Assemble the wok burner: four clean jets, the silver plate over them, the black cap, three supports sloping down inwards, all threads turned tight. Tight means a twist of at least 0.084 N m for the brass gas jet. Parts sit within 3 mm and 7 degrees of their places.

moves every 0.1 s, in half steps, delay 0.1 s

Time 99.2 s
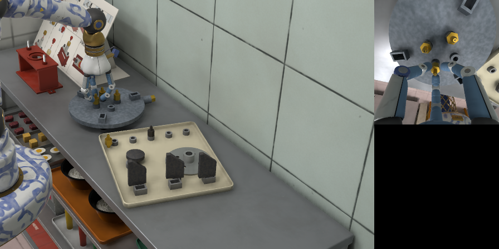C532 R439732674501600501559500419024t500480646i516510646m482509646e379641626

R499500499500390500500e520480488
R499500499500390500500m500501500
R500500500500390500500
R500500500500390500500
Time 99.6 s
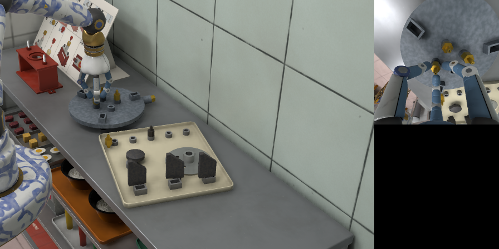C532 R439732674501600501599499486027t500479647i518511647m482510646e384637623

R500498500500390500500e522484488
R499498499499390501500
R500500500499390501500
R500500500500390500500
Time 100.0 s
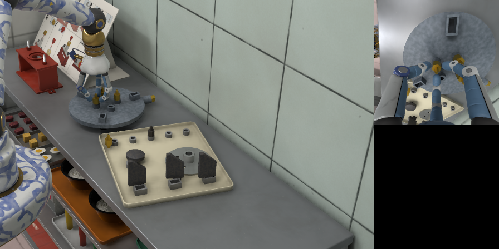C532 R439732674501600500578499562027t500479647i518511647m482510646e389633620

R499500499500392500500
R497498500501390501500e524488490
R499500501501390501500
R500500500500392500500
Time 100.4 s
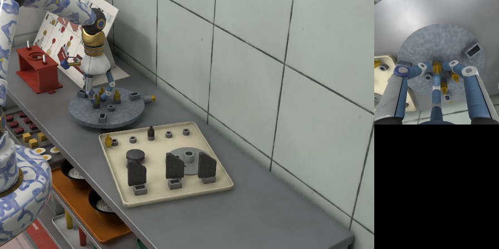C532 R439732674500600501520499598027t500479647i518511647m482510646e394631618

R501498499500390500500
R500498500500390500500
R500500500500390500500
R499500501500390500500e522496491
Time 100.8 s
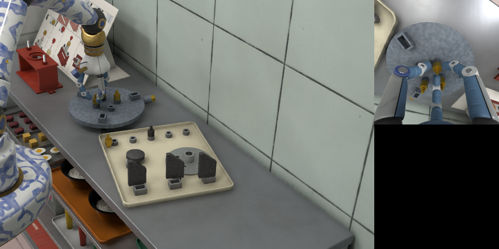C532 R439732674501600501435500576027t500479647i518511647m482510646e401628615

R499500499500390500500
R499500499500392500500
R500498500501392501500
R500500500501392501500
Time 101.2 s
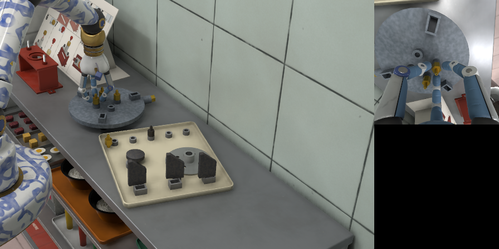C532 R439732674501600501400501506027t500479647i518511647m482510646e407627612

R500502500500396500500e521500493
R500504500500414500500t500505500i496497500m504498500
R499506501500438500500
R500506500500462500500t500505500i495497500m504498500
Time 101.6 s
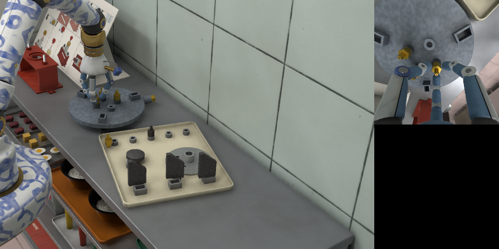C532 R439733674501600500416501446021t500482647i516509647m484509646e411628611

R500506500500478500500t500505500i495497500m504498500
R499504499501490501500t500501500i495497500m504498500
Ri499500499m504498500
R499502499500500500500t500508496i490494494m509495495
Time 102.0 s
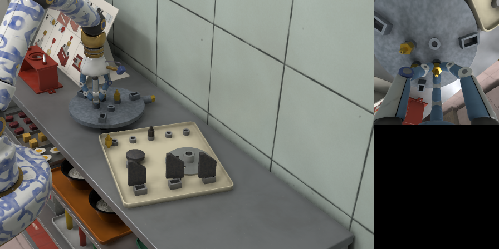C532 R439734674500600501422501438016t500484647i514508648m486508647e412628611

R500502500t500517491i480489487m518490488
Rt500520489i477486484m522488484
R501500499500516500500t500516492i481489488m517490489
R500500500500542500500
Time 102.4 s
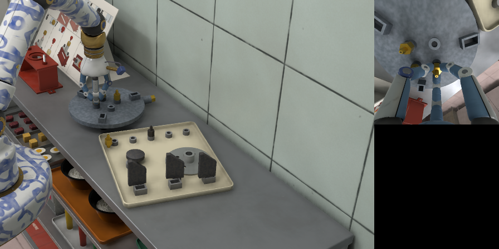C532 R439734674501600501420501441013t500486646i513507646m488507646e412628611

R501500499500570500500
R500500500500592500500t500516492i480488487m518489488
R501500499497606500500t500518490i478486485m521488485e469504515
R501500499497610500500t500520489i476485483m523486483
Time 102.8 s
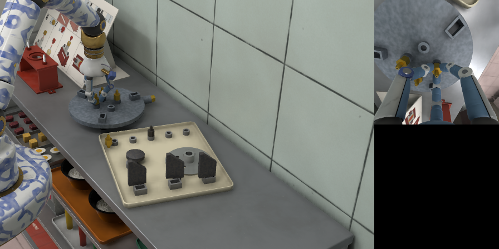C532 R439734674501600501401501489013t500486646i512507646m488507646e409628612

R501500499500610500500t500521488i475484481m524486482
R501500499500610500500i475484482
R501500499499610499500
R501500499499612499500e466508515
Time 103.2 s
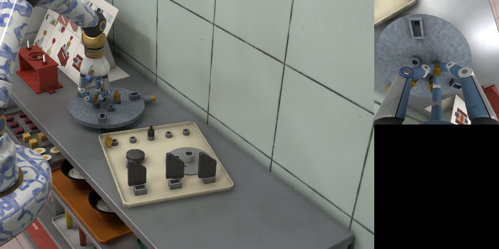C532 R439734674500600500430500571012t500486646i512508646m488507646e402629615

R501500499500612500500
R501500499500610500500
R501500499499610499500
R501500499499610499500e468512516
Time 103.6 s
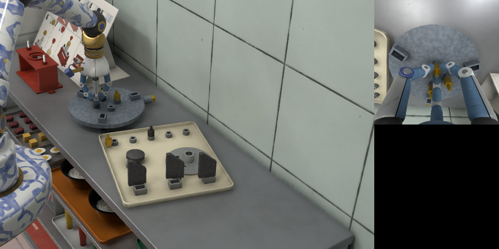C532 R439734674500600501494499600012t500486646i513508646m488508646e397630617

R503500500500610500500
R503500500500610500500
R503500500500610500500
R504500499499610499500e469518515
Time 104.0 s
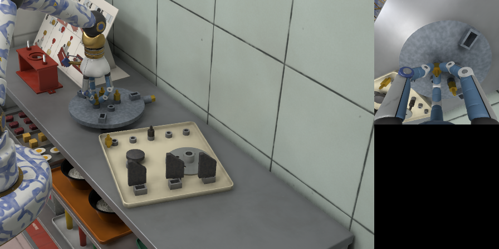C532 R439734674500600501575500566012t500486646i513507646m488507645e390634621

R504500499499610499500
R504500499500610497500
R504500499501610499500
R506500500500612500500e473524516
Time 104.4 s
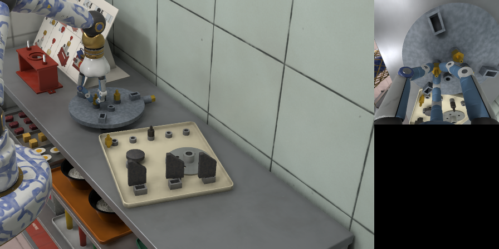C532 R439734674500600501600500502012t500486646i513506646m488507645e385636623

R506500500500610500500
R506500500499610499500
R506500500499610499500
R506500500499612499500e476528513
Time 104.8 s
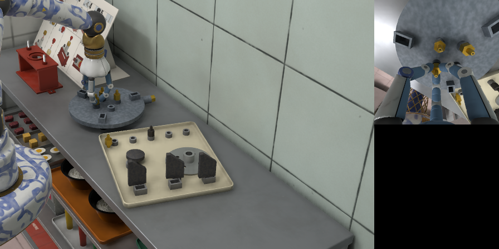C532 R438734674500600501563500422012t500485646i512507646m488506646e379642627

R506500500500612500500
R506498500500610500500
R507498498499610499500e480528512
R507498498499610499500
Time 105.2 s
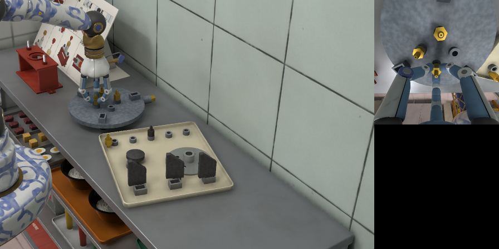C532 R438735674500600500488500401012t500486646i511507646m487507646e375648629

R507498498501612499500t500511495i488491493m514492493
R507498498501610499500t500499500i500499500m501500500
R507498498500584500500t500498500i501499500m500499500e490524510
Rt500498500i502499499m499500499
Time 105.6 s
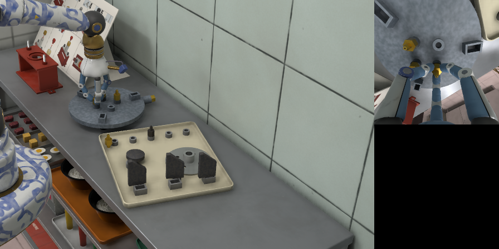C532 R439734674501600501424501435016t500485646i512509647m484510647e372652631

R503498500500498500500t500497500i502500499
R503494500499474499500t500497500i502500499m500498498
R501492499499450499500t500495500i505502500m498500499
R501492499500424500500m498501499
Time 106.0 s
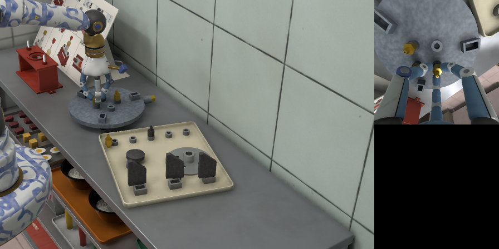C532 R439733674501600501430501429021t500482646i514509646m482510647e372652631

R500496497499406501500
R500498500500398500500e514478491
R499500501500394500500m500501500
R499500499500392500500m501500500
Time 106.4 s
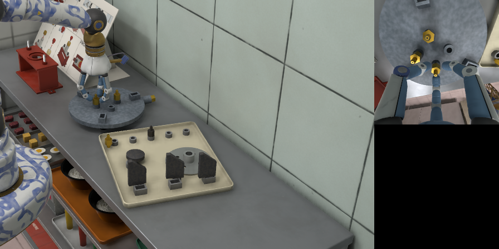C532 R439733674501600501491501400027t500479646i518511646m480510646e375647629

R499498499500392500500
R499500499500392500500e517480488
R500500500500394500500
R500500500500394500500
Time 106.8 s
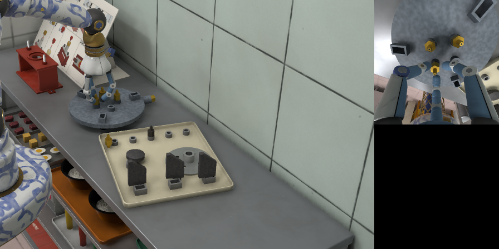C532 R439733674501600501564500424027t500479646i518511646m481510646e378642626

R500498500500394500500
R499500499500394500500e521480490
R500500500500392500500
R499500501500392500500
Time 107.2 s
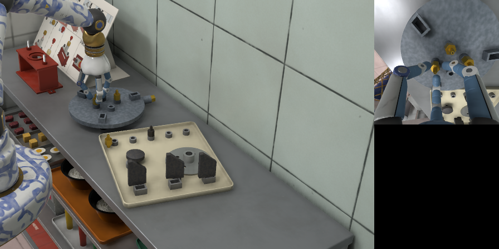C532 R439733674501600501600499501027t500479646i518511646m481510646e384636623

R500498500500392500500
R499498499500394500500e524484487
R499500499499394501500
R500500500499394501500
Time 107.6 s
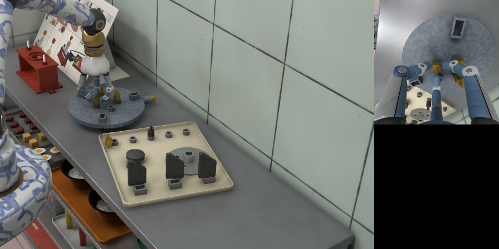C532 R439733674501600500570499571027t500479646i518511646m481510646e390633620

R500500500500394500500
R500500500501398501500e521490490
R500504500501414501500t500504500i496498500m503499500
R499508501500438500500
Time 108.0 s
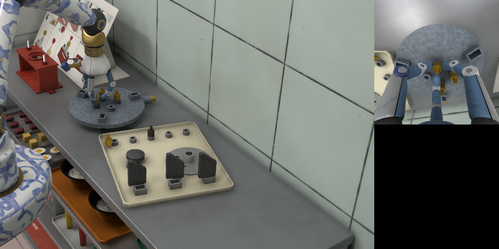C532 R439733674500600501505499600026t500480646i518510646m482510646e395631618

R499508499500462500500t500504500i496498500
R499504499500478500500t500504500i496498500m503498500
R501502499500490500500t500504500i496497500
Rt500504500i500499500m503498500
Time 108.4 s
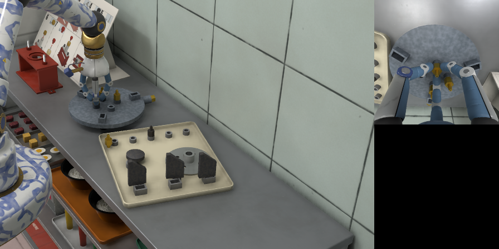C532 R439734674501600501485499599017t500485646i514509647m485509646e396630618

R500502500500500500500t500499500m503498500
Ri500500499m504498500
Rt500508497i489493495m508495496
R500500500500514500500t500515493i482489490m515492491
R501500499500542500500i482490490m515492490
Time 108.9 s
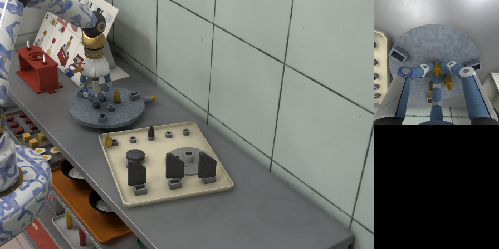C532 R439735674501600501486499599014t500486646i514508646m487507646e396631618

R501500499500572500500t500515492i480489488m517490489
R501500499500596500500t500516492i479488487m518489488
R503500500499608499500t500518490i476487484m520488486e469516515
R503498500499612499500t500519489i474486482m522487484
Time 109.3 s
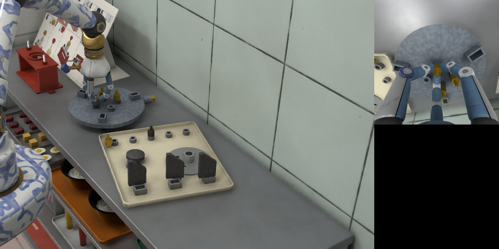C532 R439735674500600501532499595013t500486646i514508646m488507646e394632619

R503498500500614500500t500520488i473485481m523486483
R503498500500614500500m523487483e471518516
R504498501499614499500
R506498500500614497500
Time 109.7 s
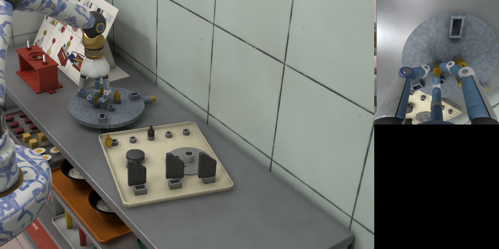C532 R439735674500600500592500540012t500486646i513507646m488506645e387635622

R506498500501614499500
R506498500501614499500t500521488i474487482m523488484e473524513
R506498500499614499500
R506498500499616499500
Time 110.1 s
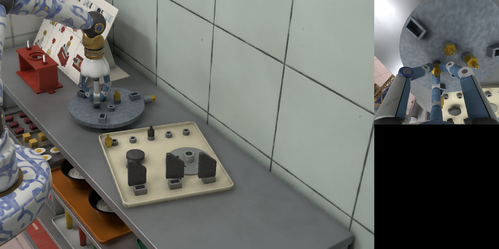C532 R438735674500600501587500450012t500486646i512507646m487506646e380641626

R507498498501616499500
R507498498501614499500e476526513
R507498498499612499500
R507498498499614499500
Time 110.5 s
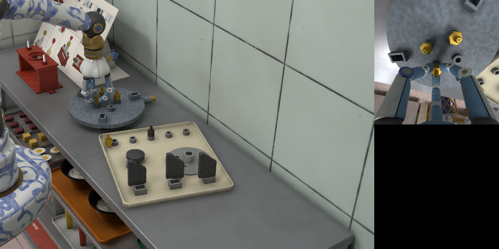C532 R438735674500600501522501402012t500486646i512507646m487507646e376646628

R508498500500616500500
R511498497500616500500t500521488i470491481m519483484e485532513
R503500497500462500500i467494481m515479485e503494497
Ri471492482m516479484
